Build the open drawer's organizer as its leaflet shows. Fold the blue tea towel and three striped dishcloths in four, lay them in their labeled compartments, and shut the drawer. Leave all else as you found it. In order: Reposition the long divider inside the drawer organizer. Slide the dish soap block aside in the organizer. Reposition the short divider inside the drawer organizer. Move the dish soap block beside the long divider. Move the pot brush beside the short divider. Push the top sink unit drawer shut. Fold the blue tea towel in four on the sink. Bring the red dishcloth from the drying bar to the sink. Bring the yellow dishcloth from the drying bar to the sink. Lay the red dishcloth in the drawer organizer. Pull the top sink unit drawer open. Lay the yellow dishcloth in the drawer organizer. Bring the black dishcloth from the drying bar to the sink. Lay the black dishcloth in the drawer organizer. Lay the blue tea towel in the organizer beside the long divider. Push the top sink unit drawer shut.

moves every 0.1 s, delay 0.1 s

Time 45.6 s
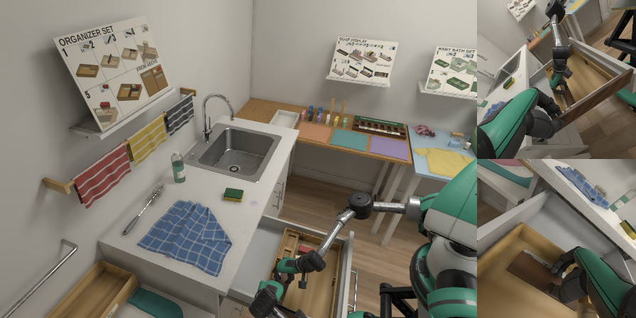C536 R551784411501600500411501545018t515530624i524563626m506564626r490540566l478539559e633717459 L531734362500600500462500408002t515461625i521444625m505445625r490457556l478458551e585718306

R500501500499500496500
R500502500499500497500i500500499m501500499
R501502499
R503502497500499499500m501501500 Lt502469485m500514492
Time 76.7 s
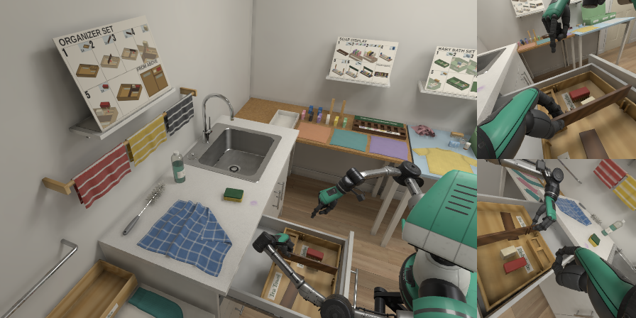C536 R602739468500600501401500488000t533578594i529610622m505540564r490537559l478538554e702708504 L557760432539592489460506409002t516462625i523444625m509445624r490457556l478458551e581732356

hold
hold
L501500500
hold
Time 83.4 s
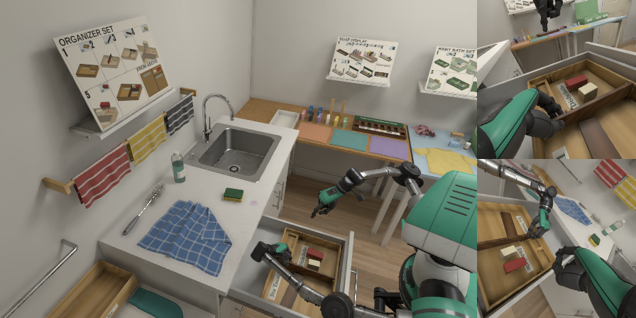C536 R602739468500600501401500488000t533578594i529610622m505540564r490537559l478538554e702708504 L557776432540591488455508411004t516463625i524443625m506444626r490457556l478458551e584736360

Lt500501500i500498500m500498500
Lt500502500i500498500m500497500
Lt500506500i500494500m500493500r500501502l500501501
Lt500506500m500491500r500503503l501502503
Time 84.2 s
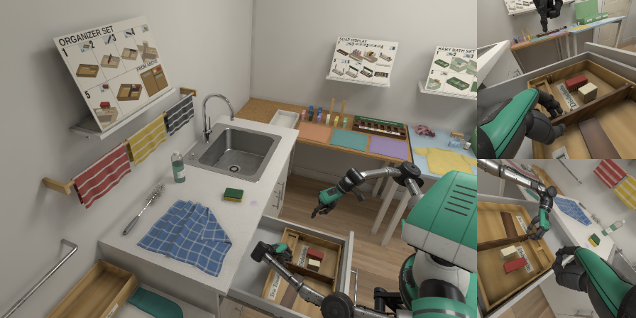C536 R602739468500600501401500488000t533578594i529610622m505540564r490537559l478538554e702708504 L557776432540591488455508411020t516470624i524436626m506434624r490459562l478460556e584736360

Lm500499501r500500502l500500502
Lt499500500r500500502
L500500500m500500501r500500502
Lm500501501r500500502l501500501
hold
Lt500501501m500502501
L500498499t500501500m500502500r500501501l500501501
L499495500i500499500
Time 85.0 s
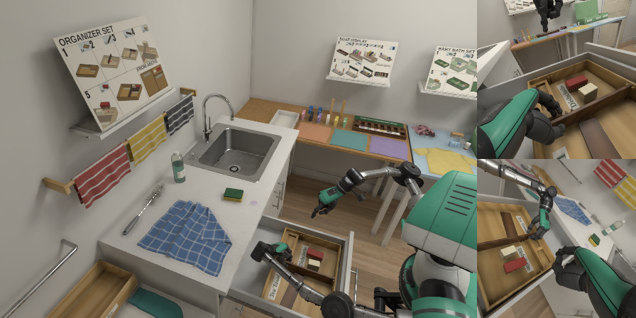C536 R602739468500600501401500488000t533578594i529610622m505540564r490537559l478538554e702708504 L557776432540591488455508411021t515471625i523436626m507434626r490459566l479460559e584735360

L499489500
L499484500t500501500m500499500
L498481500
L498479499501499501500t500502500i500499500
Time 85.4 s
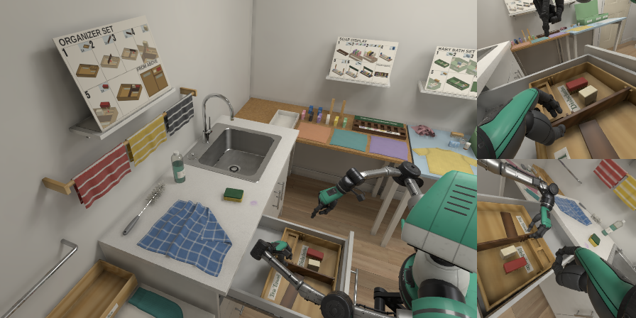C536 R602739468500600501401500488000t533578594i529610622m505540564r490537559l478538554e702708504 L557772432540591487455508411021t515471624i523435626m506435626r490460567l478461560e583734360

L497477495501497502500
L496477489502494503500i500498500m500499500
L495478484503491504500e491509462
L495479479503488505500t500501500i500498500m500498499e491509453
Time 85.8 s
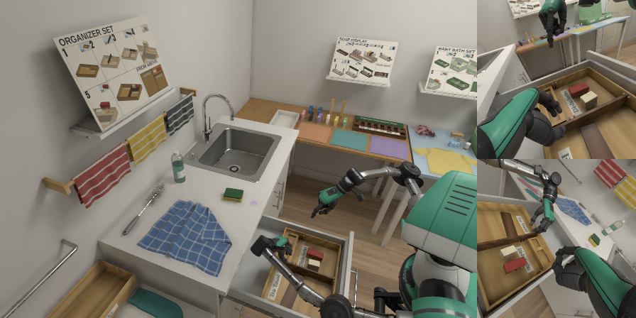C536 R602739468500600500401500488000t533578594i529610622m505540564r490537559l478538554e702708504 L555762429537593492460508409025t515473624i523433626m507434626r490460567l478461560e580735350

L496479475503486506500
L496479474504486506500t500502500i500499500m500498500
L496478474504486506500
L495478474504485507500i500499500
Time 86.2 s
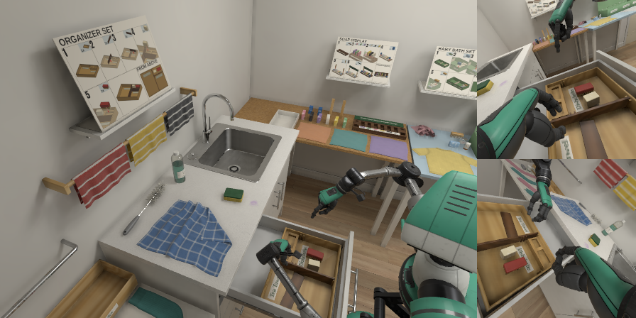C536 R602739468500600500401500488000t533578594i529610622m505540564r490537559l478538554e702709504 L553754420530595502475510404027t514474624i523432626m507432625r490460567l478461560e578738335

L495478474504485507500
L495479474504485507500
L496481473505486506500
L496483473505486506500
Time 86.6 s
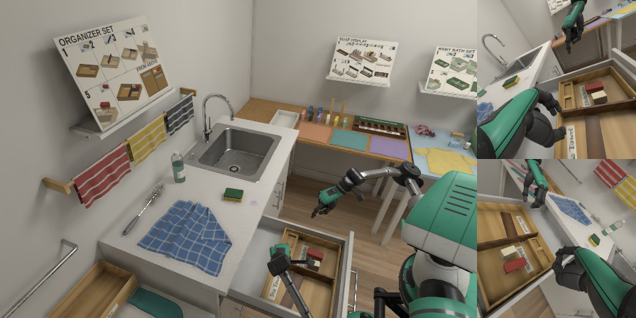C536 R602739468500600500401500488000t533578594i529610622m505540564r490537559l478538554e702709504 L550746410518597514496515401029t514475624i523431626m507431625r490460567l478461560e580740318

L496486472505485506500
L497488471505485506500
L497490471506486506500
L497490471506486505500
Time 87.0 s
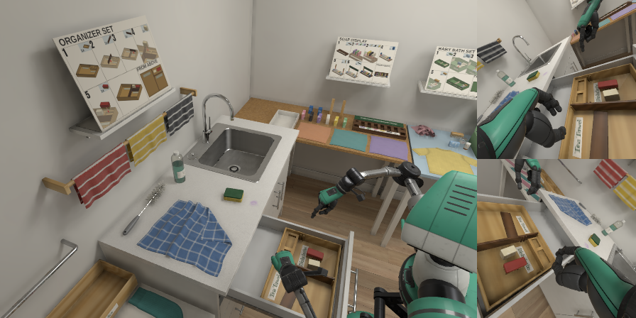C536 R602739468500600500401500488000t533578594i529610622m505540564r490537559l478538554e702709504 L548739399505597524516523404029t514475624i523431626m507431625r490460567l478461560e585741302

L496491471506485505500
L497491470505485505500e525489462
L497491471505486506500e527484462
L497490471506486506500e529480463
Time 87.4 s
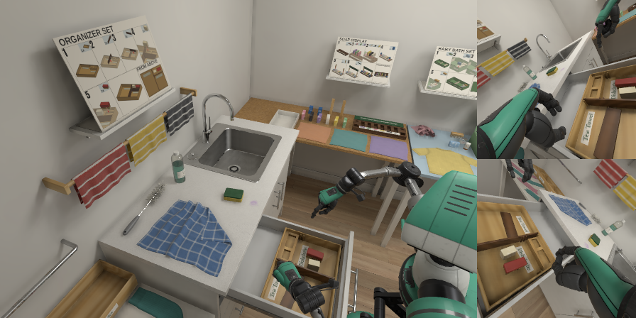C536 R602739468500600500401500488000t533578594i529610622m505540564r490537559l478538554e702708504 L545736387492594533534533412029t514475624i523431626m507431625r490460567l478461560e594739286

L497491471506485506500e532475463
L497491472506486505500e533468466
L498492477505488505500e528479477
L500494482503490504500e519505490
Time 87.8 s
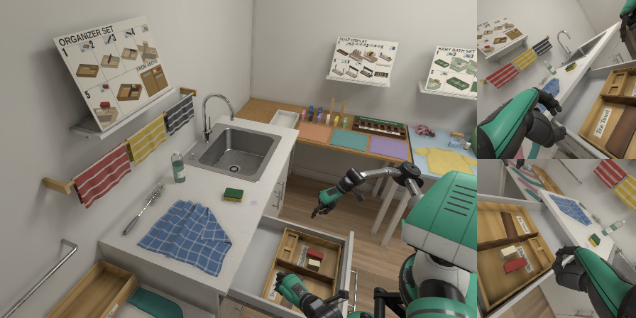C536 R602739468500600500401500488000t533578594i529610622m505540564r490537559l478538554e702709504 L543731375477590538548544424029t514475624i523431626m507431625r490460567l478461560e606728270

L499496486502493503500e511520499
L498498489502495501500e507519501
L499498494501497501500
hold
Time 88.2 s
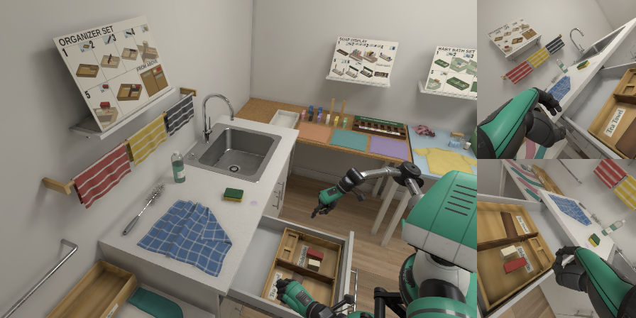C536 R602739468500600500401500488000t533578594i529610622m505540564r490537559l478538554e702708504 L542729369469587539554550432029t514475624i523431626m507431625r490460567l478461560e612732268

hold
hold
hold
Rt500495507i498500501m500500501
Rt498478520i494499501m500501503r500501501
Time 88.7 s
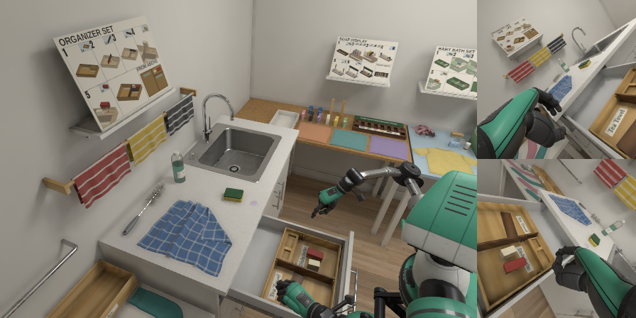C536 R602739468500600501401500488000t533578594i529610622m505540564r490537559l478538554e702708504 L542729368468587539554550433029t514475624i523431626m507431625r490460567l478461560e613733268

Rt491444532i490497502m501502507r500500502l501500502
Rt487422522i492496502m501501507r500501505l501501503
Rt486436507i493497501m501501506l501500502
Rt490464496m500502504l501500502
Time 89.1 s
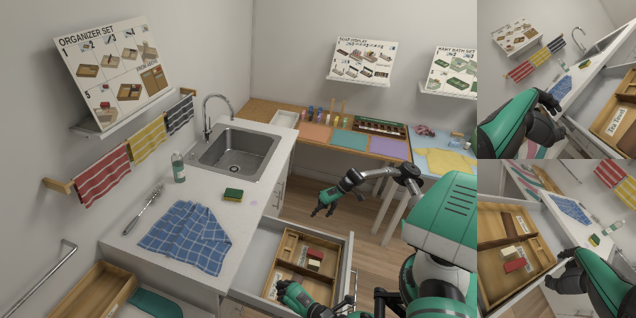C536 R602739468500600501401500488047t523512628i519607624m506542571r490538562l479538557e702708504 L542729368468587538554550433029t514475624i523431626m507431625r490460567l478461560e613733268

Rt494485496i497499500
Rt498494498r500501501
Rr500501501l500501501
Rt500499500r500501501
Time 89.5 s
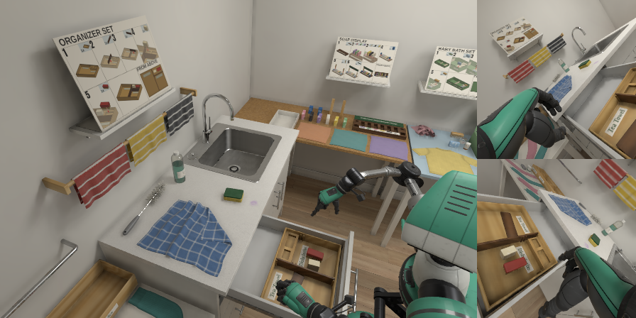C536 R602739468500600501401500488071t515488623i515605624m506543574r490539564l479538558e702708504 L542729368468587538554550433029t514475624i523431626m507431625r490460567l478461560e613733268

Rr500501501
Rr500501501l500500501
hold
R500500499t500504501i500492502
R497501496500501500500t500509501i500486501
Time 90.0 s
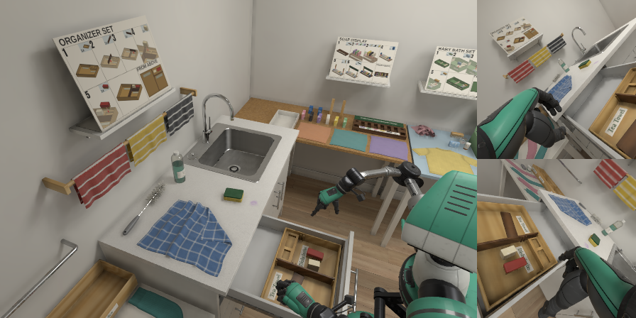C536 R602739468500600501401500488071t515488623i515605624m506543574r490540566l479539560e702708504 L542729368468587538554550433029t514475624i523431626m507431625r490460567l478461560e613733268

R494502491500502500500t500512501i500485498
R490504484500504500500t500512500i500489493
R487505478500506500500t500511494i500489485
R483507472500507500500t500511487i501489485
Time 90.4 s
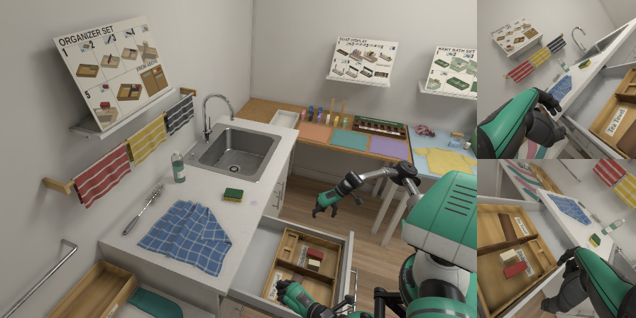C536 R598740462500600500400500493044t515505623i515583617m506543574r490540566l479539560e695707504 L542729368468587538555550433029t514475624i523431626m507431625r490460567l478461560e613733268

R480508469500508500500t500511483i501490490
R480508468500509499500t501510488i501497497
R480508468501509500500t500502496i500502500
R480508468501509500500t500501499i500503500e457491489
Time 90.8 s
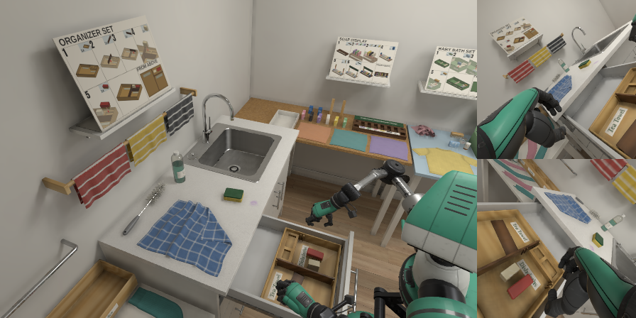C536 R590743451501600500400501504028t516517608i516575608m506543574r490540566l479539560e683706504 L542729368468587538555550433029t514475624i523431626m507431625r490460567l478461560e613733268

R480507468500508500500t499498501i499504501e458491486
R480507469500508501500t499496504i499505505e460493484
R480508469500508501500e460495481
R481510469500509500500t500497503
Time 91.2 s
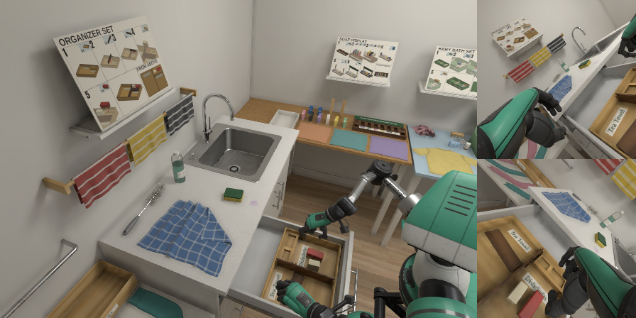C536 R581747438500600500401500516034t515514610i515581611m506543574r490540566l479539560e665702499 L542729368468587538555550433029t514475624i523431626m507431625r490460567l478461560e613733268

R481511469501509500500
R482513470501509500500
R482515471500509501500
R483518472500509501500 L500500500
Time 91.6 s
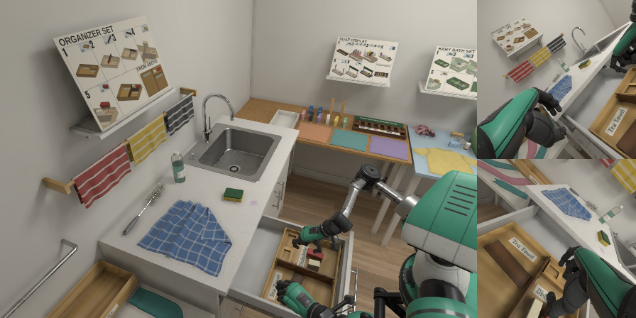C536 R573752425501600500404501529036t515512612i515582613m506543574r490540566l479539560e648702489 L542729368468587538555550433029t514475624i523431626m507431625r490460567l478461560e613733268

R484520472500509501500t500501499i500499499
R484520472501510501500
R485520472500509500500
R486522474500508500500
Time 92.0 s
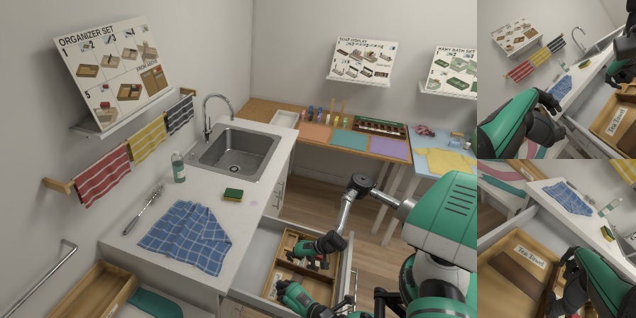C536 R565760413500600500409500542035t515513611i515581612m506543574r490540566l479539560e635704477 L542729368468587538555550433029t514475624i523431626m507431625r490460567l478461560e613733268

R487524478500507501500
R490528483500506501500
R494530488500504501500
R497529493
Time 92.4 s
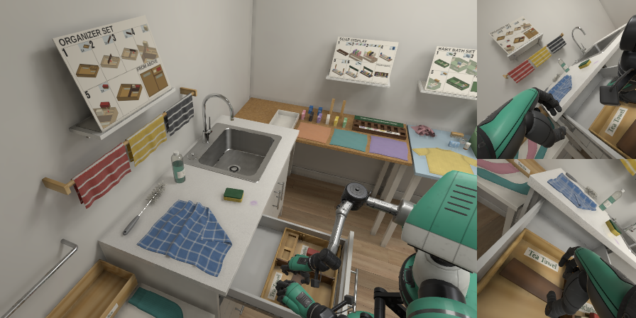C536 R560773404500600500414500551035t515513611i515581612m506543574r490540566l479539560e626711464 L542729368468587538555550433029t514475624i523431626m507431625r490460567l478461560e613733268

R499525497
R499519499
R500512500
R500505500
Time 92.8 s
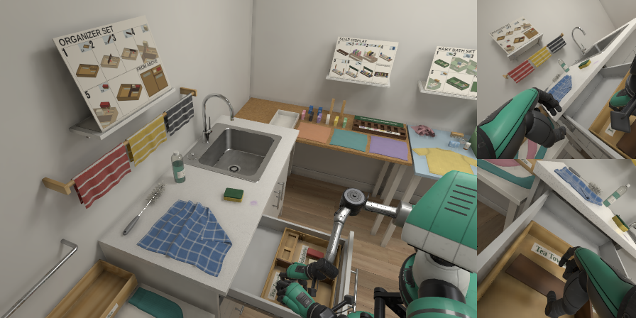C536 R559781403500600500414500551035t515513611i515581612m506543574r490540566l479539560e625714462 L542729368468587538554550433029t514475624i523431626m507431625r490460567l478461560e613733268

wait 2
Rt500500498i500499498
R501501499t500501500i500498500
R502503498t500500499i500500499
R502505498500499500500t500501501i500499500
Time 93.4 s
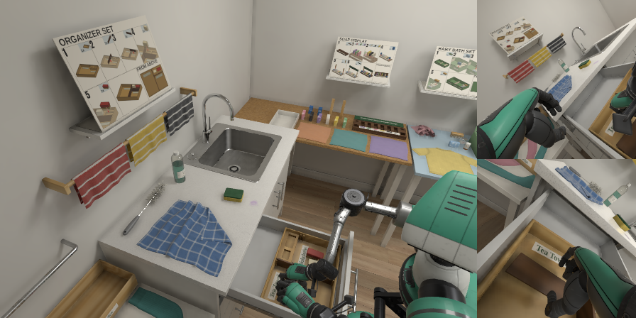C536 R559782403500600500414500551034t515513610i515580611m506543574r490540566l479539560e625715462 L542729368468587538554550433029t514475624i523431626m507431625r490460567l478461560e613733268

R502505499t500504500i501496499m500500498r500500498l500501498
R502505499m500500497r500500497l501500497
R501505500t500503499m500500497l501500497
R500506500t500498498i499503499m500500502r500500502l500500502
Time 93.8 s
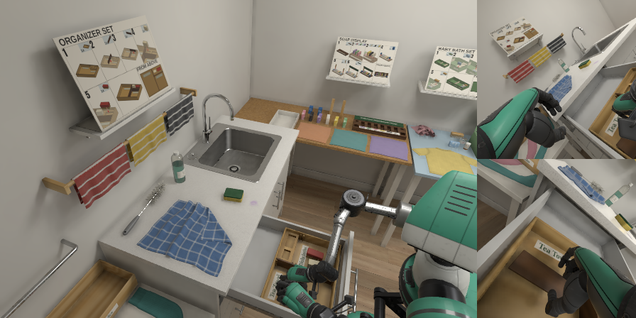C536 R560784402500600500414500550029t515516611i516577610m506544572r490540564l479539558e625716462 L542729368468587538554550433029t514475624i523431626m507431625r490460567l478461560e613733268

R500506500t500499500i500501500m500500502l500500502
R500505500t500501500i500498499m500500499r499501499l500501500
R500505500t500499499i500501499m500500501r500500501l500500501
R500505500r500500501
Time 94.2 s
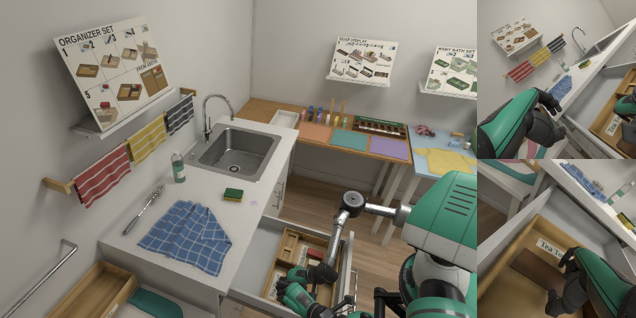C536 R560786402500600500414500550030t515516610i516577610m506544573r490540565l479539559e625717462 L542729368468587538555550433029t514475624i523431626m507431625r490460567l478461560e613733268

R500504500
R500503500
R501503500
R501504500
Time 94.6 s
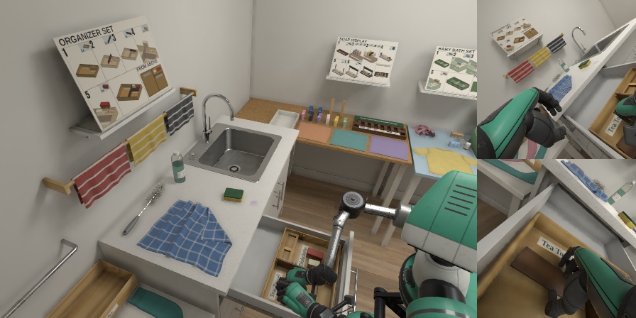C536 R560788402500600500414500550032t515515608i516579609m506543574r490540566l479539560e625718461 L542729368468587538554550433029t514475624i523431626m507431625r490460567l478461560e613733268

R500504500
R500503500
R500503500
R500504501
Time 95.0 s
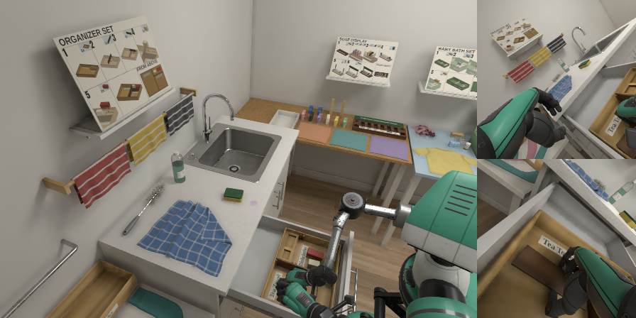C536 R560790402500600500414500550032t515515608i516579609m506543574r490540566l479539560e625719461 L542729368468587538554550433029t514475624i523431626m507431625r490460567l478461560e613733268

R500500500
Ri500500501
hold
hold
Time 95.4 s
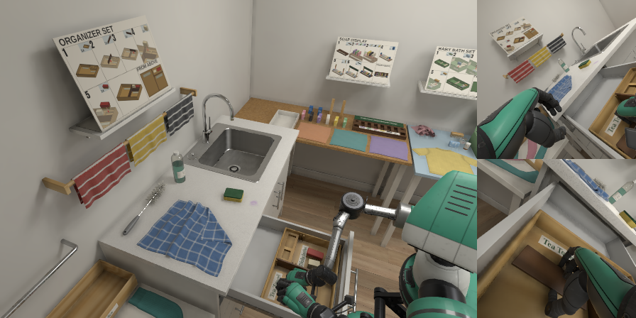C536 R560790402500600499414500550032t515515608i516579609m506543574r490540566l479539560e625719461 L542729368468587538555550433029t514475624i523431626m507431625r490460567l478461560e613733268

Rt501499501
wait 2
Ri500501500
R500501501
hold
R500502500t501503498i500497498
Rt501505498i501495499
hold
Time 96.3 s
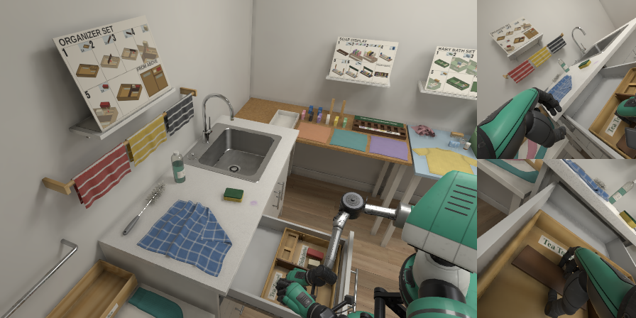C536 R560790402500600499413500550030t516516607i516578608m506543574r490540566l479539560e625719461 L542729368468587538554550433029t514475624i523431626m507431625r490460567l478461560e613733268

Rt500501500i500499500
R501501500t499503499i500497499m500500498r500500499l500500498
Rt500504499m500500497r500500497l501500497
Rt500504499i501495499m500500497
R500502500m500500497r500500497l501501497
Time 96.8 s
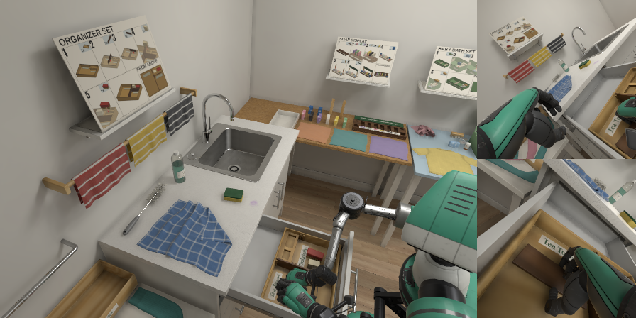C536 R560790402500600500414500550027t516518606i516577607m506544572r490540564l479539558e625719461 L542729368468587538554550433029t514475624i523431626m507431625r490460567l478461560e613733268

Rm500500497r500500497
Rm500500497l500500498
Rm500500497r500500497l500500498
hold
Rm500500497r499501498l500501498
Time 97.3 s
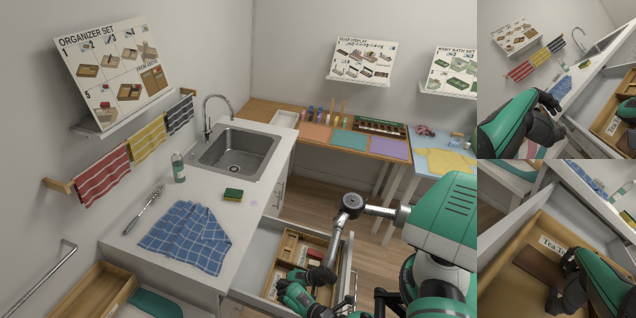C536 R560790402500600500414500550027t516518606i516577607m506544567r491540560l479540554e625719461 L542729368468587538554550433029t514475624i523431626m507431625r490460567l478461560e613733268

hold
hold
Rm500501499r500501499l500501499
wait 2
R500500500
R500498500
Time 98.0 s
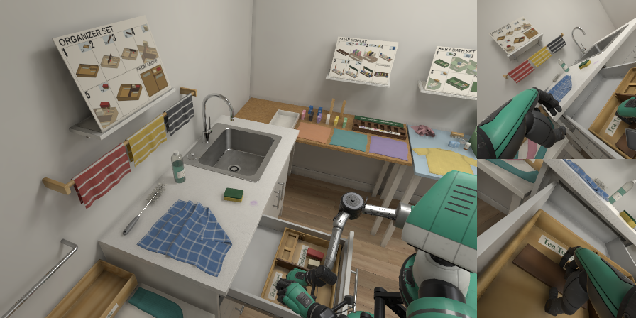C536 R560790402500600500414500550028t516518606i516577607m506545564r490542557l478542552e625719461 L542729368468587538554550433029t514475624i523431626m507431625r490460567l478461560e613733268

R500496500
R500494500
R501492500
R501491501
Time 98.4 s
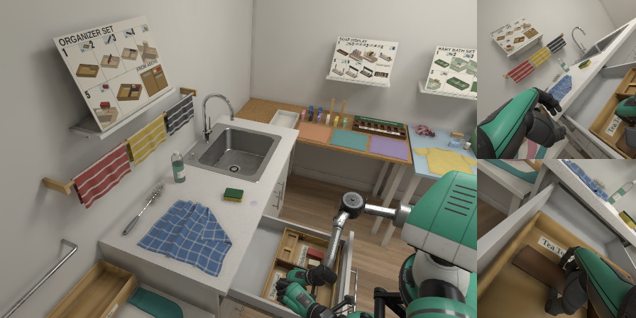C536 R560789402500600500414500550028t516518607i516577608m506545564r490542557l478542552e625718461 L542729368468587538555550433029t514475624i523431626m507431625r490460567l478461560e613733268

R500491501
R500490500
R500490500
R500490500
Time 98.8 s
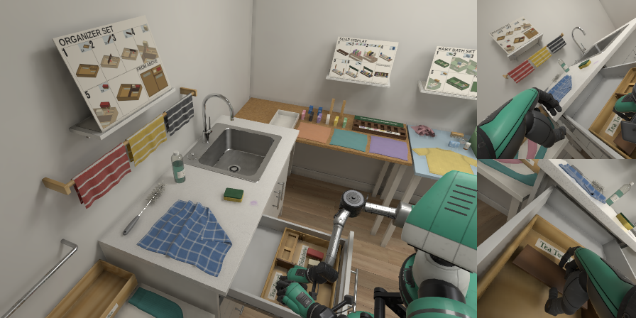C536 R560785402500600500413500550028t516518607i516577608m506545564r490542557l478542552e625717462 L542729368468587538554550433029t514475624i523431626m507431625r490460567l478461560e613733268

R500490500
R501490500
R501490500
R500490500
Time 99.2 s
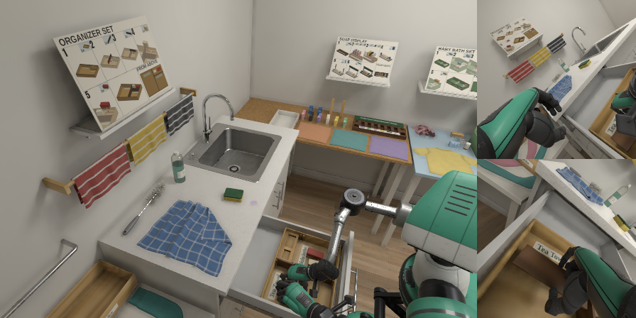C536 R560781402500600500414500550028t516518607i516577608m506545564r490542557l478542552e625715463 L542729368468587538554550433029t514475624i523431626m507431625r490460567l478461560e613733268

R500490500
R501490500
R501491500
R500492500
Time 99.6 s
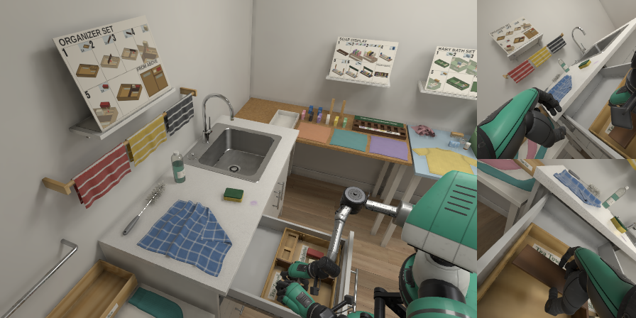C536 R560777402500600500413500550028t516518607i516577608m506545564r490542557l478542552e625713463 L542729368468587538554550433029t514475624i523431626m507431625r490460567l478461560e613733268

R500494500
R500496501
hold
R500499500
